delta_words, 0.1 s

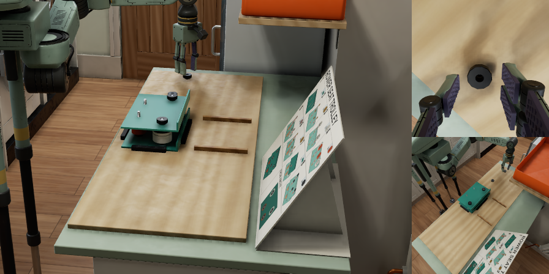R -45 743 2155, 0 100 0, -73 0 -69, 46. Base. Camera 796, 1 42 91, 100 -2 0

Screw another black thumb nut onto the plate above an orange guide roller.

R down 13 B500500500
